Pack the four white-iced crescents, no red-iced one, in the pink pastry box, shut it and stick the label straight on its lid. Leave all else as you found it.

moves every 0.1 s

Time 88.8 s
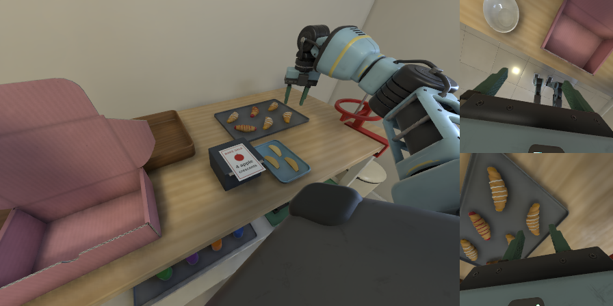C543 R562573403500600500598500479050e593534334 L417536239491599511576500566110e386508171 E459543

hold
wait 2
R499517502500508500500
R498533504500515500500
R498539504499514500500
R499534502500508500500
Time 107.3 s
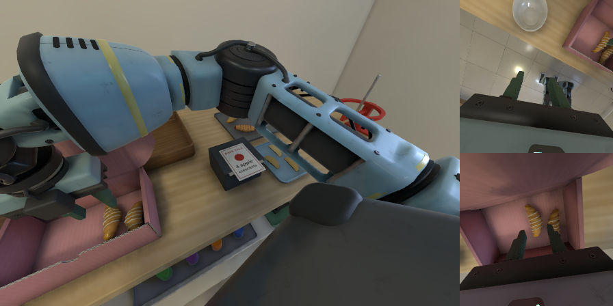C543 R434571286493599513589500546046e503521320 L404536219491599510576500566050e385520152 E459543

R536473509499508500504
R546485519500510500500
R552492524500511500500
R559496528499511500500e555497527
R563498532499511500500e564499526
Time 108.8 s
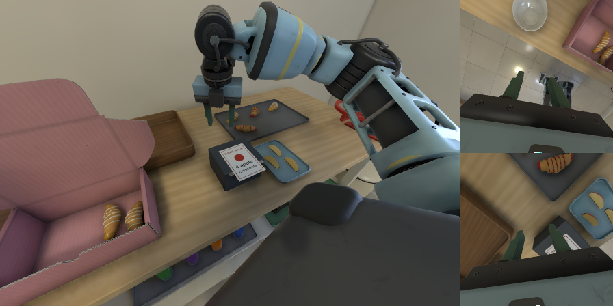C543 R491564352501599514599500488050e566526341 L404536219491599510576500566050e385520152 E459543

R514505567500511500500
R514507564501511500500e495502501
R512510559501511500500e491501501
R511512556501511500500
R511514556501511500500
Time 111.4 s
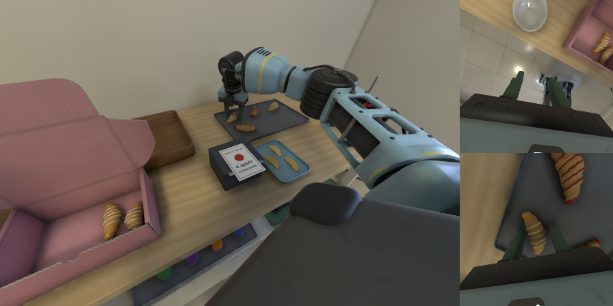C543 R501590402506599513591500459050e555537343 L404536219491599510575500566050e385520152 E459543

R500500500500500500496
hold
R500500499500500500497
hold
R500500500500500500497
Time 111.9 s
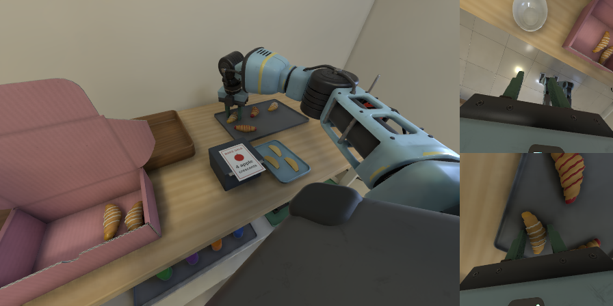C543 R501590402506599513591500459040e555537343 L404536219491599510576500566050e385520152 E459543

hold
R500500500500500500497
hold
R500500500500500500497
hold
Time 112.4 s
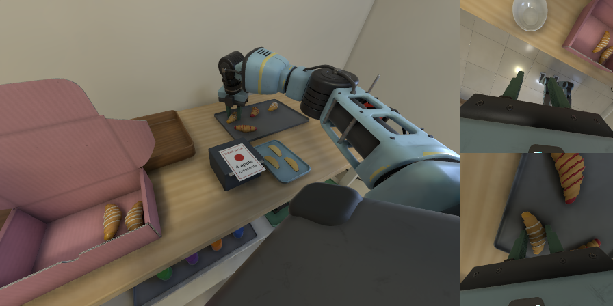C543 R501590402506599513591500459035e555537343 L404536219491599510576500566050e385520152 E459543

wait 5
R501500500
hold
hold
hold
R500480498
R499461495
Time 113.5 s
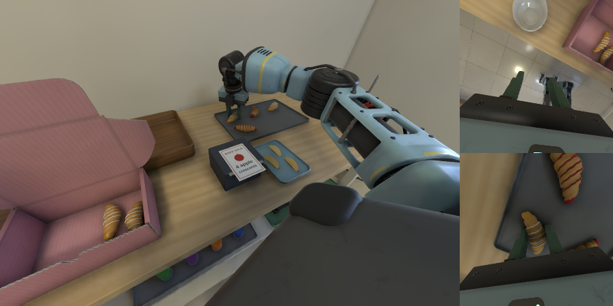C543 R502588402506599512591499459035e555536342 L404536219491599510576500566050e385520152 E459543

R498456482501498500500
R497465469500495500500
R497472458500493500500
R496478451500491500500e526490496
R496483445499490500500e523491496
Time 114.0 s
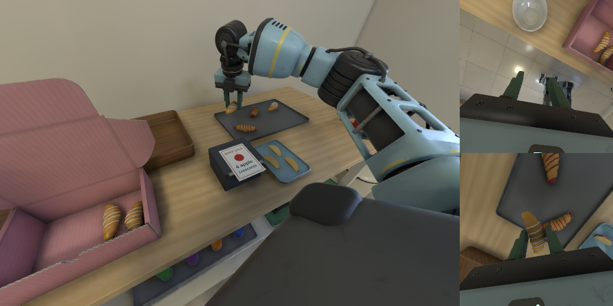C543 R500569385504599514595500469035e565529341 L404536219491599510575500566050e385520152 E459543

R496486442499491500500
R495490437499491500500
R495493433499490500500
R495495432499490500500
R495497434499491500500e500492498
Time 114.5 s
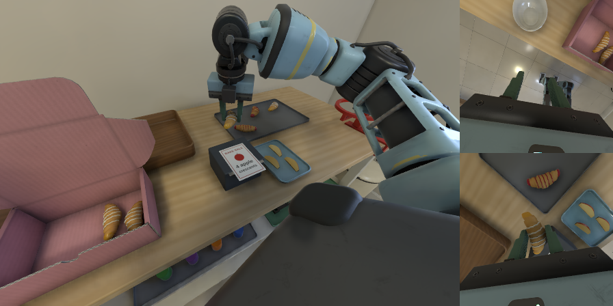C543 R498564355502599515599500485035e573526340 L404536219491599510575500566050e385520152 E459543

R493498436499491500500
R490498438499490500500
R485498443499490500500
R478499448499491500500
R470500453499490500500e456487499
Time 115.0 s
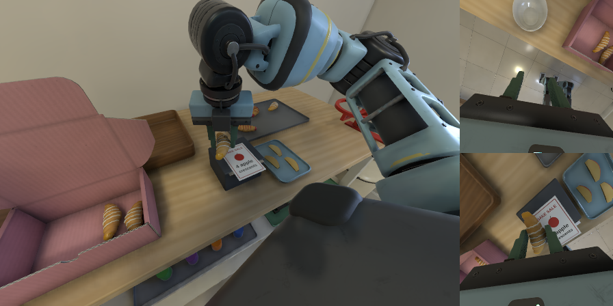C543 R492562320499599515600500503035e563521340 L405536219491599510575500566050e385520152 E459543

R463500457499490499500e450486497
R455500463499491500500e445488493
R448501468499491500500
R442501470500490500500
R439501469500490500500
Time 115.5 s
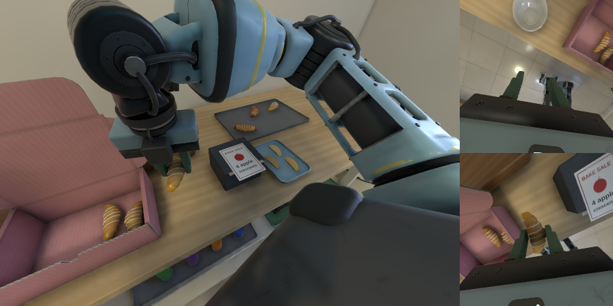C543 R471562302498599514598499519035e533516335 L404536219491599510575500566050e385520152 E459543

R438502469500490501500e440498474
R440503471500491501500e445498470
R445503474500491501500e453500470
R449505476500490501500
R448506476500490501500
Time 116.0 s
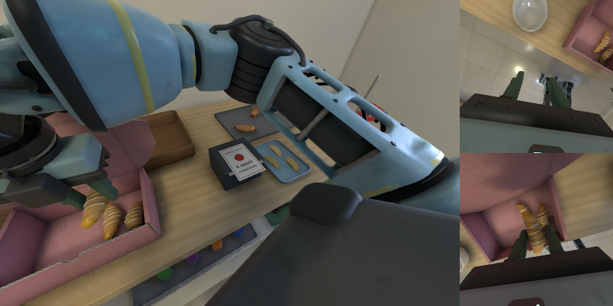C543 R437564285495599513592499538035e505517319 L404536219491599510575500566050e385520152 E459543

R450507477500491501500
R468505485500494501500
R488502496
hold
hold
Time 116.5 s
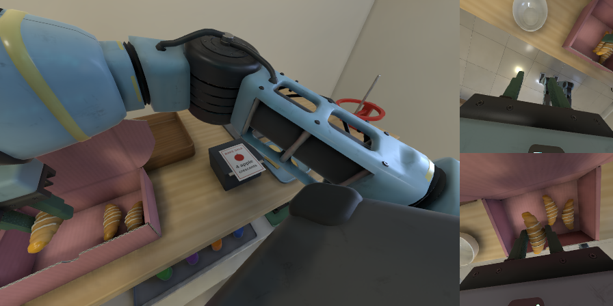C543 R423567278493599512589500546035e494519309 L404536219491599510576500566050e385520152 E459543

hold
hold
R500518501
R500536501501500500500
R500542501
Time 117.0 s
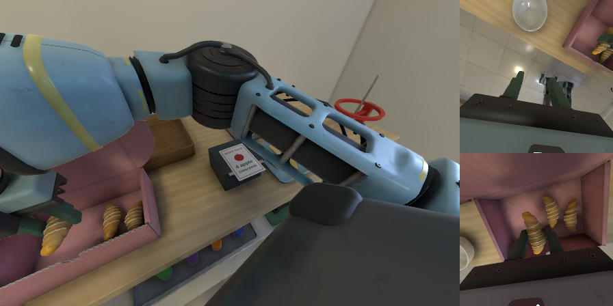C543 R423572278493599512589500546035e494523310 L404536219491599510576500566050e385520152 E459543

R500537500
R500533501
R500529501500500499508
R500518500
hold
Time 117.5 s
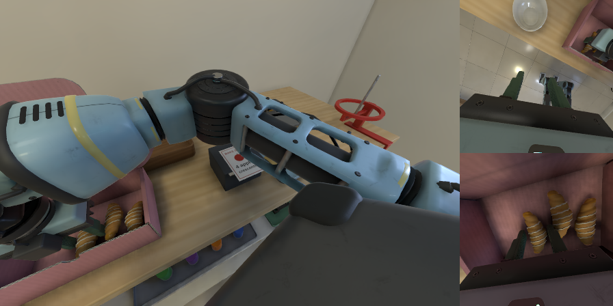C543 R423590278494599513589499546043e493531311 L404536219491599510575500566050e385520152 E459543

hold
hold
hold
R501481499
R502461497
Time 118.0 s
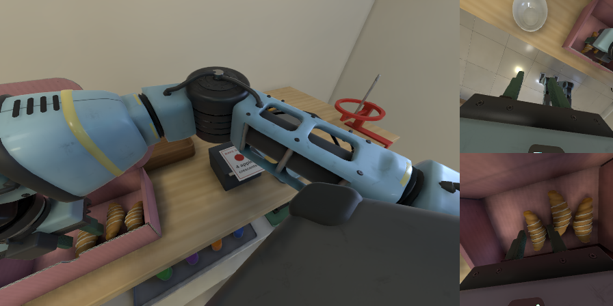C543 R424585278494599513589499546043e493530311 L404536219491599510576500566050e385520152 E459543

R505449499
R511449503500501500505e511471502
R524460511500505501500e522474514 L500500500
R538474518500509501500
R547487524501510501500
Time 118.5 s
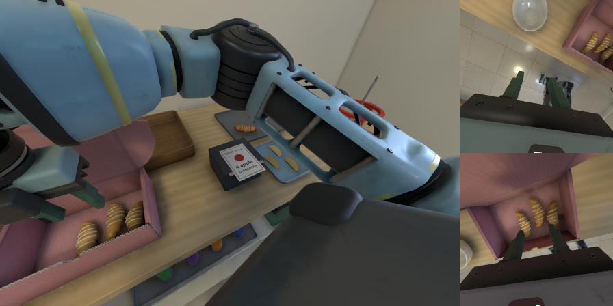C543 R436565284494599514592500538048e502517317 L404536219491599510576500566050e385520152 E459543

R552493527501511501500
R560496531501511500500
R567498535501511500503e562498533
R566499537501511500500e564499527
R560500536501512499500
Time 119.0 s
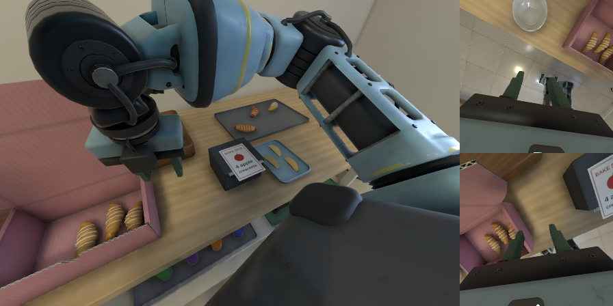C543 R465562299495598517598501521051e531515334 L404536219491599510576500566050e385520152 E459543

R553500538501512499500
R549501542501511499500
R546501547501511499500e558509507
R542501550502511499500
R537501553502511500500
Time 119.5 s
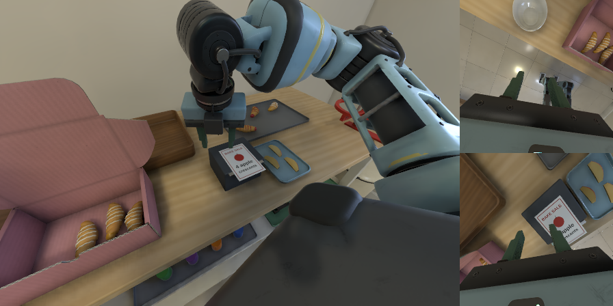C543 R492562326500598521600500499051e562520340 L404536219491599510576500566050e385520152 E459543

R535502556502511500500
R534502558502511499500
R534502557502511499500e531508494
R534501557502511499500
R534500558502511500500
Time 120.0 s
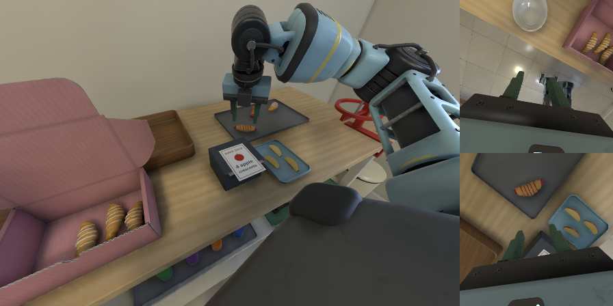C543 R508563354504597523598500480051e582527338 L404536219491599510576500566050e385520152 E459543

R534502558502511500500
R534502559502511499500
R533503559502511499500e506502498
R533504558502511500500
R533506557502511500500
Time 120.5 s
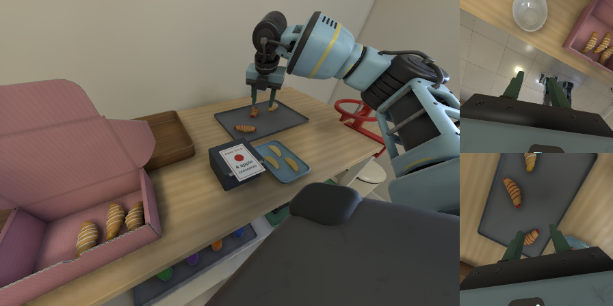C543 R528566388510597523591500459051e587530336 L404536219491599510576500566050e385520152 E459543

R532509557502511499500
R531510557502511499500
R530511554502510499500
R527511548503509499500
R523510543502508499500
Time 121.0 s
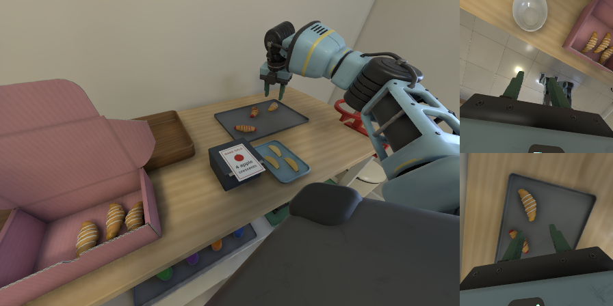C543 R543571413516596523583500444051e580532339 L404536219491599510576500566050e385520152 E459543

R519508537502507499500
R509505521
R501501507
R498499501501500500500
hold
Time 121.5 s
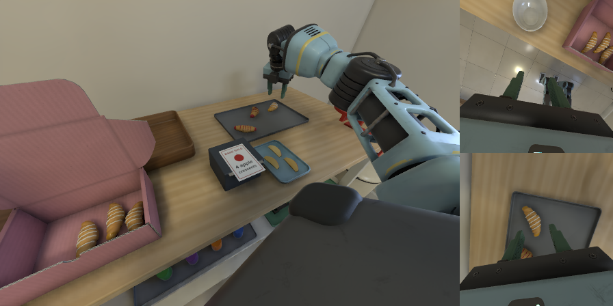C543 R549573423518596523579500438051e571532341 L404536219491599510576500566050e385520152 E459543

R499503502500499500500
R501514507501495500500
R503525512501492499500
R505529513500492499500
R503527511500494500500
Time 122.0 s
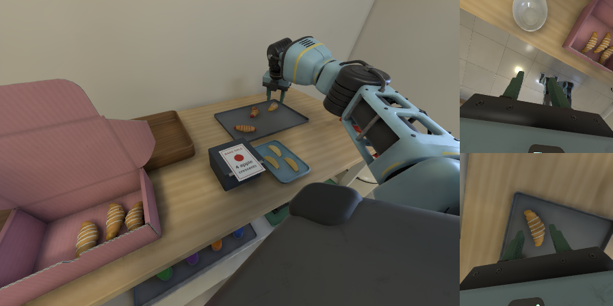C543 R550582427516595525584500446051e569536342 L404536219491599510576500566050e385520152 E459543

R504525508
R503521506
R502512504
hold
hold
R500499500500500500497
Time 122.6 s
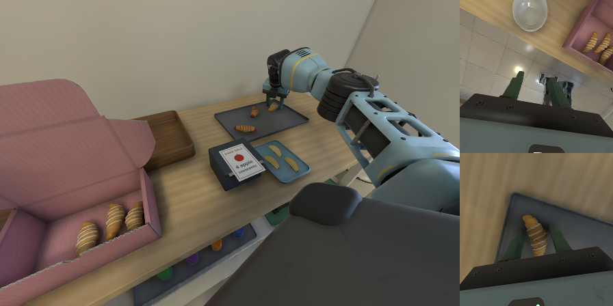C543 R551590430515595526585500448051e567539342 L404536219491599510576500566050e385520152 E459543

R500500500
hold
R500500500500500500497
hold
R500500500500500500497
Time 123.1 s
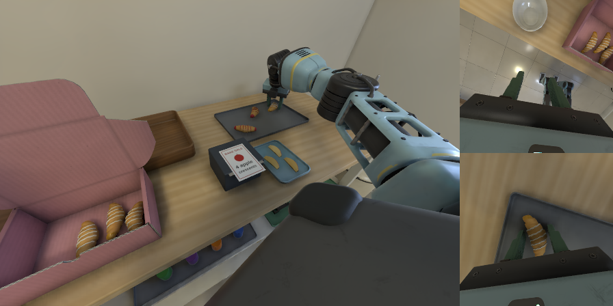C543 R551590430515595526585500448045e567539342 L404536219491599510576500566050e385520152 E459543

hold
R500500500500500500497
hold
R500500500500500500497
hold
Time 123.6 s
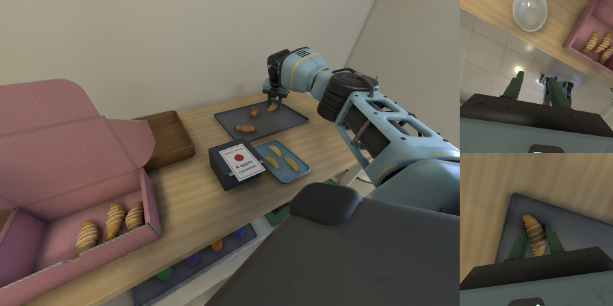C543 R551590430515595526585500448036e567539342 L404536219491599510576500566050e385520152 E459543

R500500500500500500497
hold
hold
hold
R500500500500500500497
R500500500500500500496
R500500500500500500508
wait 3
R499479497
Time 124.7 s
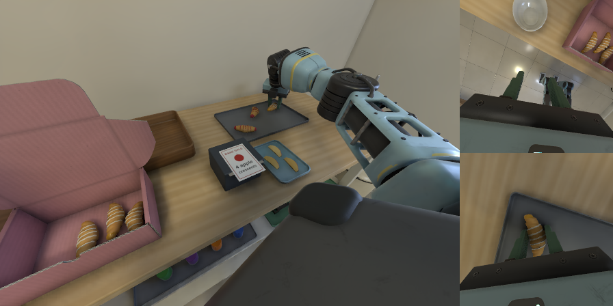C543 R551590430515595526585500448034e567539342 L404536219491599510576500566050e385520152 E459543

R497459493500499500500
R492451483500495500500
R487456473499490500500e529481492
R484463465498486501500e533483490
R482470459497483501500e531489490
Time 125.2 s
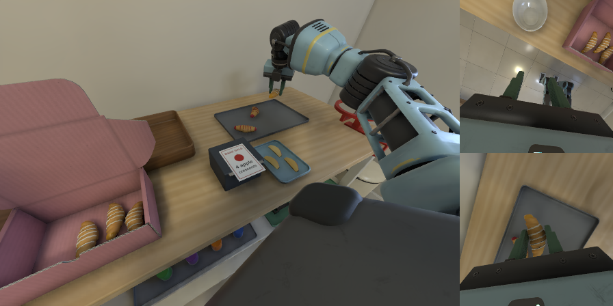C543 R546568419511596527591501459034e579529339 L404536219491599510575500566050e385520152 E459543

R478476452497482500500e529497490
R475480445497482500500
R472487439496482500500
R470490435496482501500
R471491435497483501500
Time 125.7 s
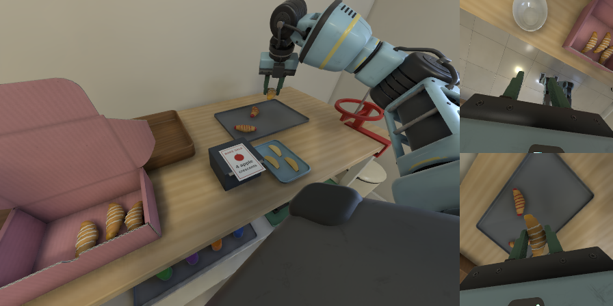C543 R535558393504597525599499488034e592530334 L404536219491599510576500566050e385520152 E459543

R473490438497483500500
R473488440496482500500e501492498
R473486441496482500500
R473482441497482499500
R473480440497482499500
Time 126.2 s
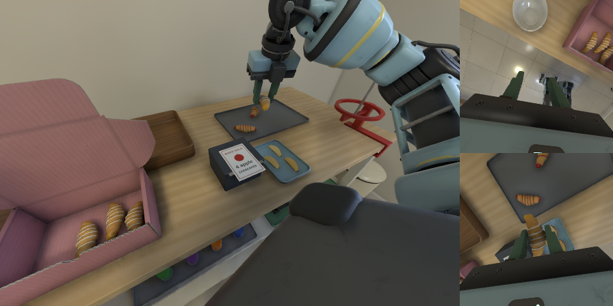C543 R520551358496598521597499523034e592526333 L404536219491599510576500566050e385520152 E459543

R471477436497482499500
R470475433497482499500e474475504
R472477437497482499500e473473502
R475482443497482499500
R476487446496482499500
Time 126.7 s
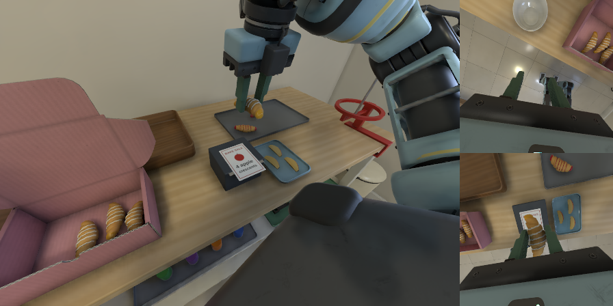C543 R506539325492599515585499553034e580515335 L404536219491599510575500566050e385520152 E459543

R477490449497484499500
R485495467498490499500
R494498487
hold
hold
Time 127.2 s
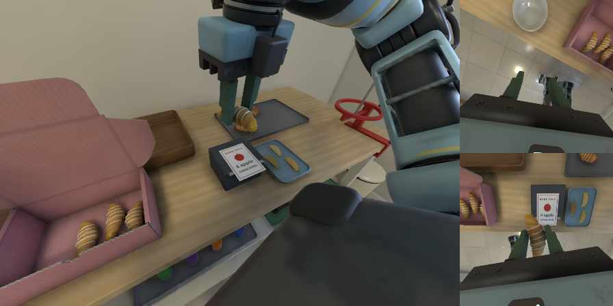C543 R500536311491599511576499566034e571510335 L404536219491599510576500566050e385520152 E460543

hold
B499503498
B496508495
B493514491
B491519487
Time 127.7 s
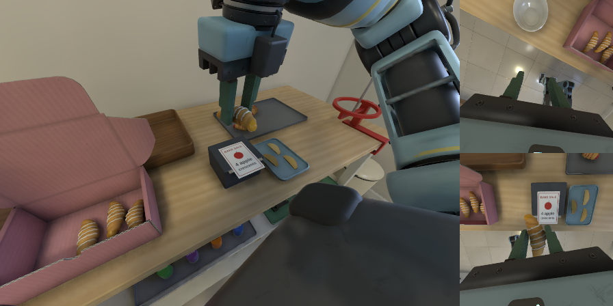C544 R500536311491599511576500566034e570510335 L404536219491599510576500566050e385520152 E459543

B489524484
B486528482
B485531479
B484534477
B483536476
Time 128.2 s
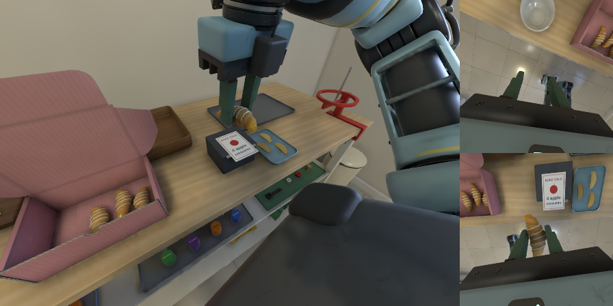C543 R500536311491599511575500566034e570510335 L404536219491599510575500566050e385520152 E459543

B482537476
B483537475
B483536476
B484534477
B485532479
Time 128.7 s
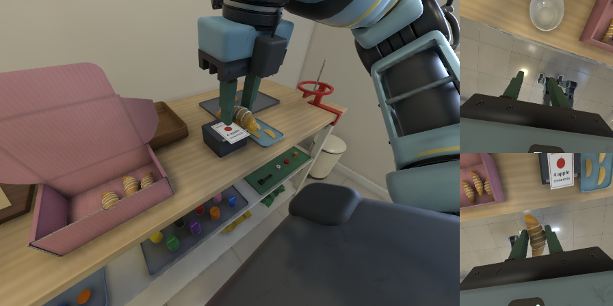C543 R500536311491599511576500566034e571510335 L404536219491599510576500566050e385520152 E459543

B487529481
B488524484
B491519487
B493514491
B496509494
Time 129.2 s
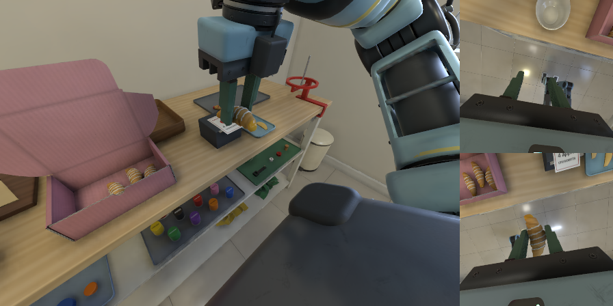C543 R500536311491599511576500566034e570510334 L404536219491599510576500566050e385520152 E459543

hold
hold
hold
hold
hold
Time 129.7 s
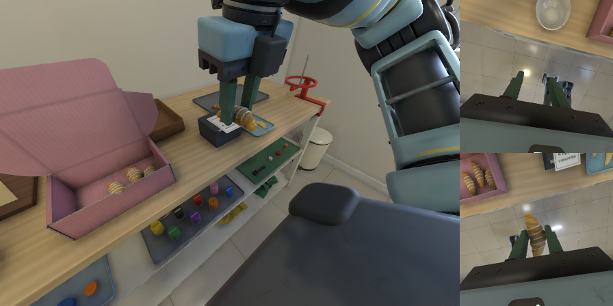C543 R500536311491599511576500566034e570510335 L404536219491599510576500566050e385520152 E459543

E503500
E521499
E551498
E585496
E610495
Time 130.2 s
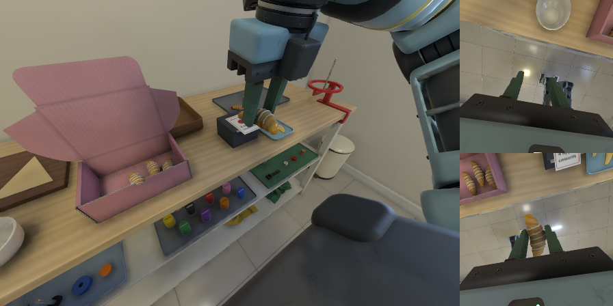C543 R509536310492599512583500556034e582510326 L404536230492599511583500556050e377520166 E466543

E620494
E612495
E587496
hold
hold
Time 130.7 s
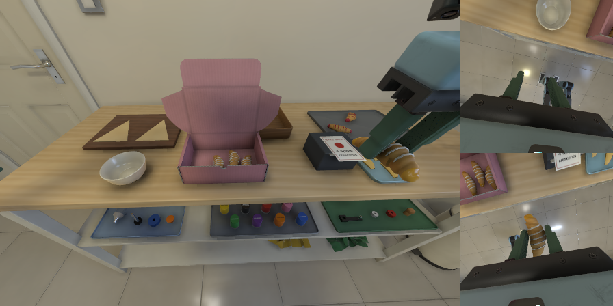C542 R551536290500599514600500501034e621510263 L419537282500599514600500501050e361521243 E500541

hold
hold
hold
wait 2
R483504513
R464509526501500500500
